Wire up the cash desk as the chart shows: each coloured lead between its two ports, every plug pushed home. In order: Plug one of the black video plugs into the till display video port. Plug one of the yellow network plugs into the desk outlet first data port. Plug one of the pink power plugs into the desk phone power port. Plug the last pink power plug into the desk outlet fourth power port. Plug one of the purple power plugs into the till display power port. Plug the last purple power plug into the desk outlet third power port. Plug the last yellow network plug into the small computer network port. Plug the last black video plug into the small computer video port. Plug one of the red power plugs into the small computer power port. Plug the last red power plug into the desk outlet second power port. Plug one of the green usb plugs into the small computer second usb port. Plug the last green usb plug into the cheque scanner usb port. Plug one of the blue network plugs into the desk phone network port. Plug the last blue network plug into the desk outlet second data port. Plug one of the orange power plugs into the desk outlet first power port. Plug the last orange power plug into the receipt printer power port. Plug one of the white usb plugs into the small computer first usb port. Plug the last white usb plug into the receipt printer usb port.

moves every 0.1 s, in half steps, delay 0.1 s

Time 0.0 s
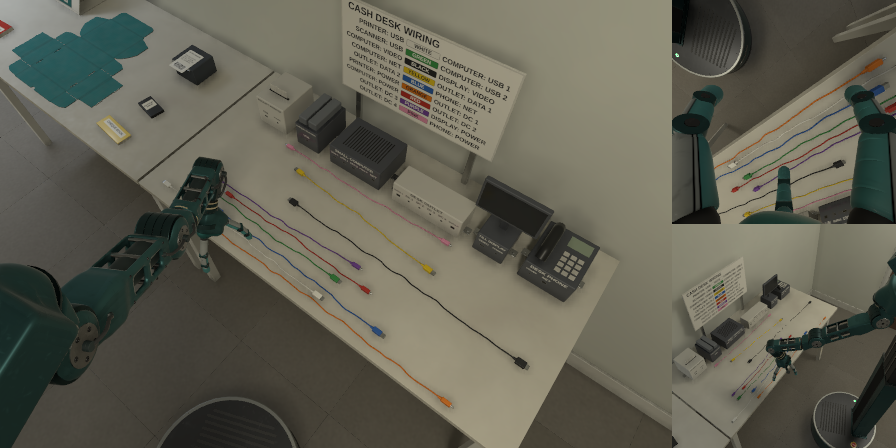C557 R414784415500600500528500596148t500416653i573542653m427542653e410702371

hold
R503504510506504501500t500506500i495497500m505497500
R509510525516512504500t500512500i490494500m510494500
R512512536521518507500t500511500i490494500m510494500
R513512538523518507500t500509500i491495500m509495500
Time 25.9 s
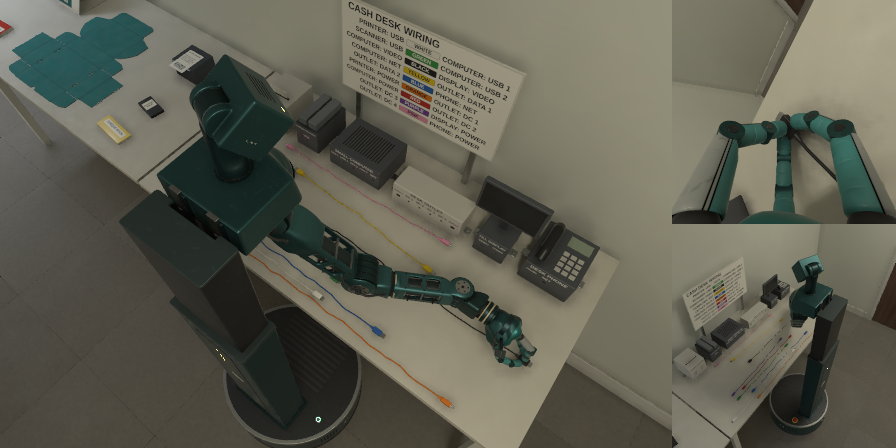C557 R618808339557567452449574543010t500495645i515509651m485509651e511771382

R486458528496476481500
R479474542496470481500
R473484551496466485500
R473492557495464489500
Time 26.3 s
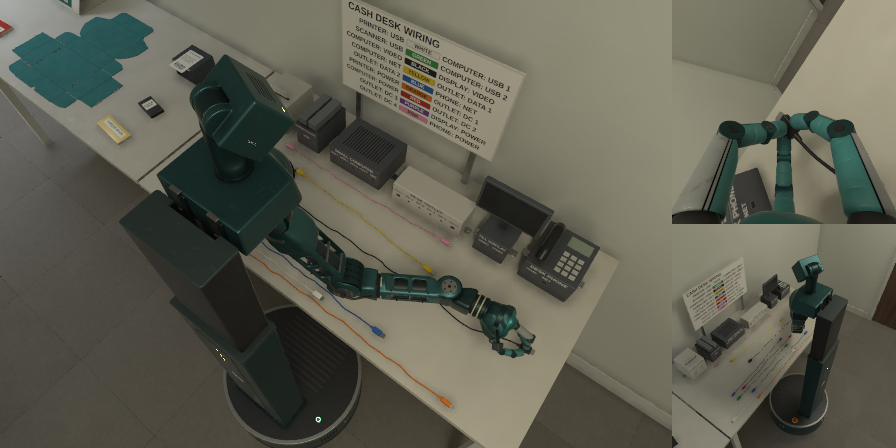C557 R615799345571559461451580534010t500495645i515509651m485509651e501777383

R473496557495464493500
R480498544497474496500
R486500528498482498500
R491500521498486498500
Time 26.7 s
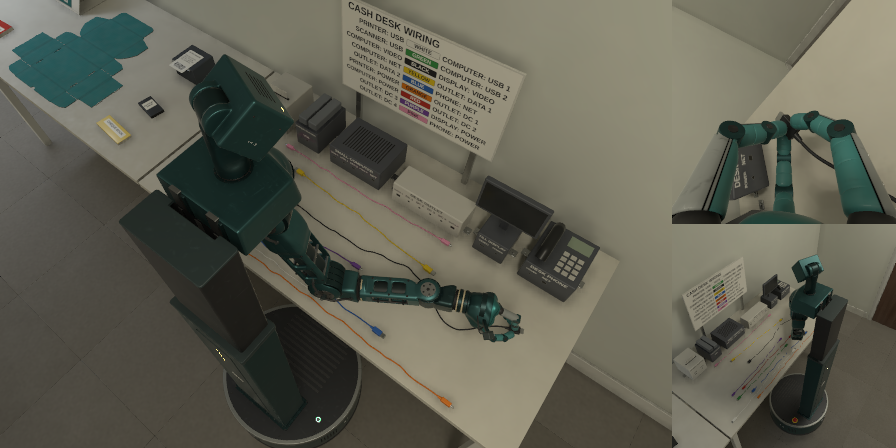C557 R610797356581554477450584520010t500495645i515509651m485509651e490782384

R492500519498488498500
R494496517498488498500
R491500521498486498500
R484504534498478500500
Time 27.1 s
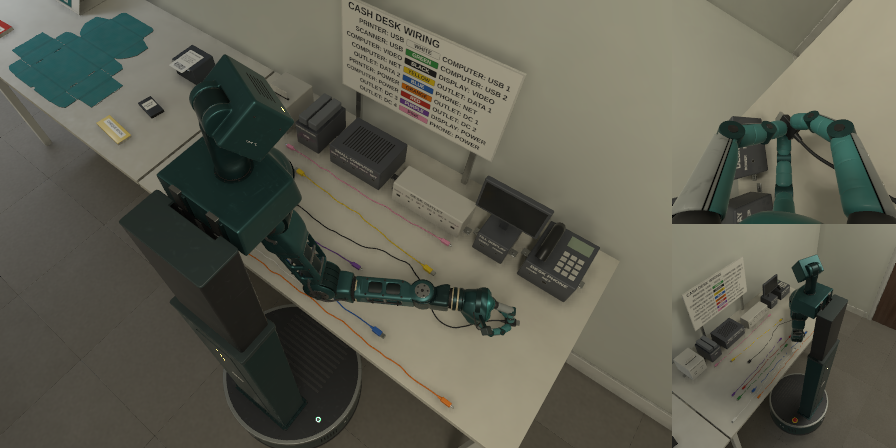C557 R609797360584552484449585514010t500495645i515509651m485509651e487783384

R475502551498470500500
R472498559496466501500
R474498561496464501500
R474500561496462501500
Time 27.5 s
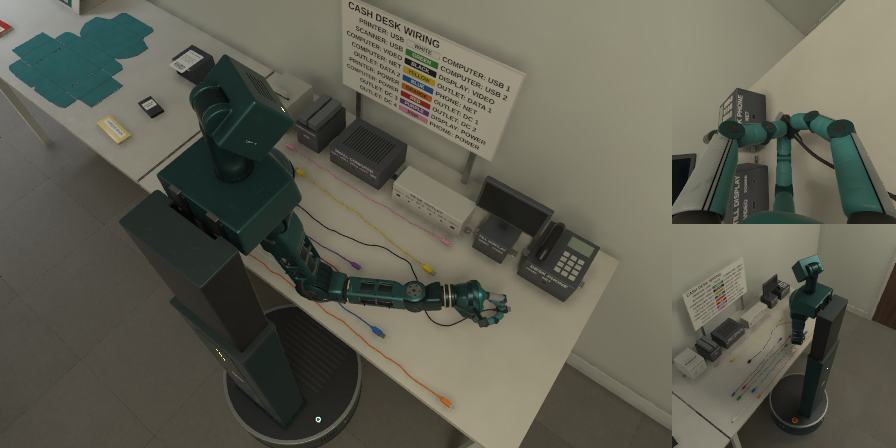C557 R604797370585552499448585502010t500495645i515509651m485509651e481784385

R474500559496462501500
R474500559496462501500
R476500559494464501500
R478498558494464503500
